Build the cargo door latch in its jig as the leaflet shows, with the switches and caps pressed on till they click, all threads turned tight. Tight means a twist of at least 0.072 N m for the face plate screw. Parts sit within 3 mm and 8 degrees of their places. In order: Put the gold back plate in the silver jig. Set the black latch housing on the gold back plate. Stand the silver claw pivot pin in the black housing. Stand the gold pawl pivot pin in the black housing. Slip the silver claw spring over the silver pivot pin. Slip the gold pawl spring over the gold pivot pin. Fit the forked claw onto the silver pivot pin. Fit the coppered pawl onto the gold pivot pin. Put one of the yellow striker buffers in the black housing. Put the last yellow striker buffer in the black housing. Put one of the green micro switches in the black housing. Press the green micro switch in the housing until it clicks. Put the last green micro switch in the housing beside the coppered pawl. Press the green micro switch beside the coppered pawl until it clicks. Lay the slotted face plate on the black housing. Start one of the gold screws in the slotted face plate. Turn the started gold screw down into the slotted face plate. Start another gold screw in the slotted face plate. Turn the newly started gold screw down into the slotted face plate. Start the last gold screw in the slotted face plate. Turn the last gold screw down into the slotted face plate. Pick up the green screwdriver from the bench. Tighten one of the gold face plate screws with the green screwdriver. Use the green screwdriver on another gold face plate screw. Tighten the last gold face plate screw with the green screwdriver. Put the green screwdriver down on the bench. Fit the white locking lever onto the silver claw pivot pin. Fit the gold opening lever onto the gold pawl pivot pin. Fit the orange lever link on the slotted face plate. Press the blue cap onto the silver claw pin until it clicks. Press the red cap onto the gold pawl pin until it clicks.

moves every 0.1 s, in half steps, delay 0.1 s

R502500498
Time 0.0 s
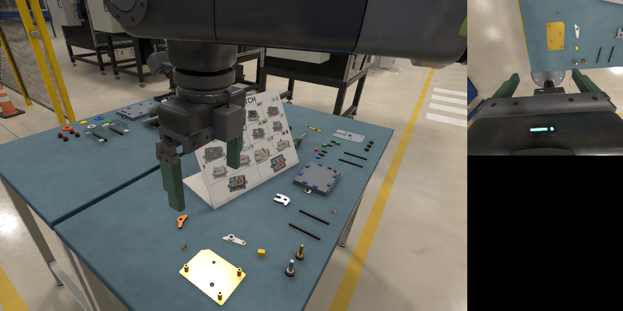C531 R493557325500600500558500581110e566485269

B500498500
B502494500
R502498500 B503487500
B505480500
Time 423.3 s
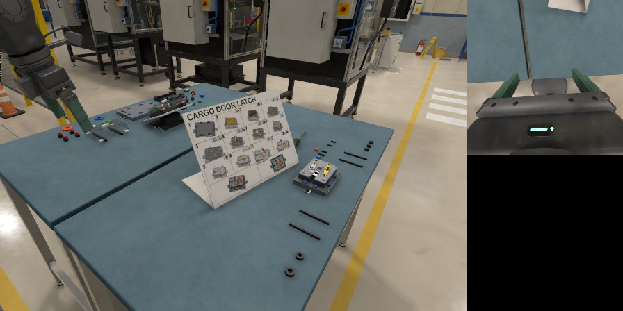C531 R414561387514597520581500442110e358483301

hold
hold
hold
hold
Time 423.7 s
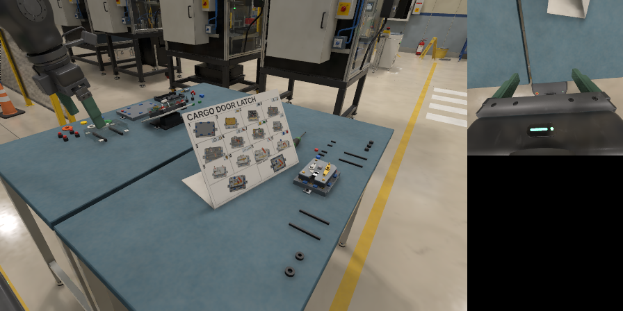C531 R416561388514597520581500441110e358483302

hold
hold
hold
hold
hold
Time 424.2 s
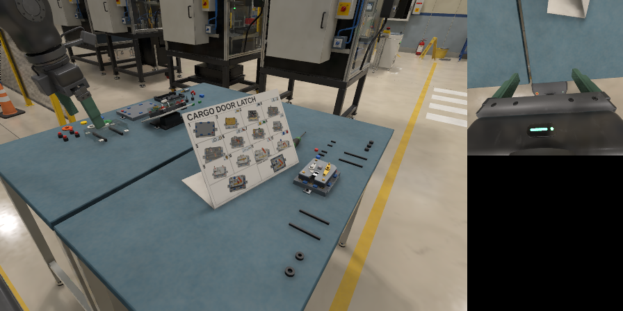C531 R416561388514597520581500441110e358483302

hold
R497524510504494496491
R491552523509488495474
R488578535513480493500
R485596543517476490460
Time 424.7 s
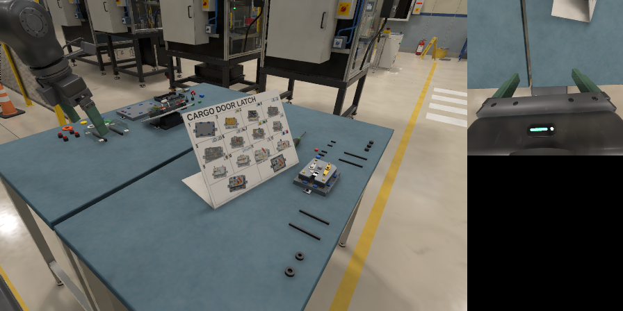C531 R415569392515596525584500446102e359483303

R483606546519474490476
R480606548519472490479
R482606548521472490500
R482604548521474492485
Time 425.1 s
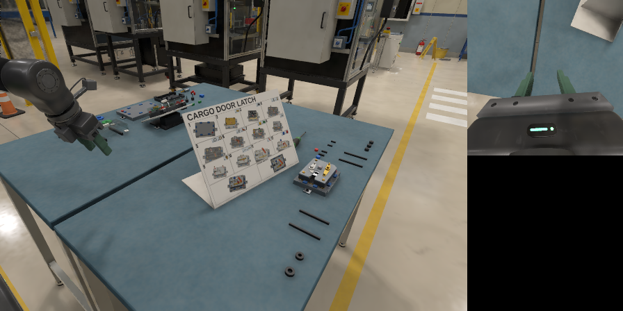C531 R411592402515590541594500465049e363483314

R491590547519478494500
R499574544515482496500
R507564545512484497489
R516558554512484499500
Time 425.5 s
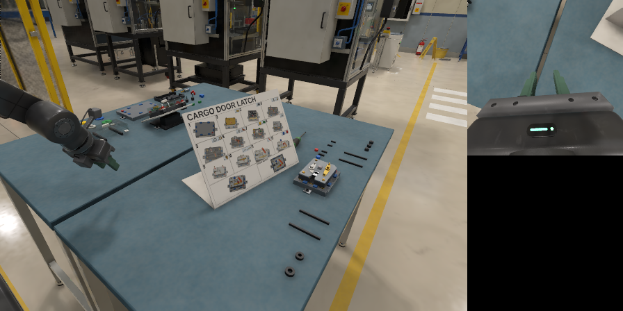C531 R410613414511583555598500481023e372487340

R527552563512486499500
R538546571510488499495
R553534581508490499500
R568522588506492499500
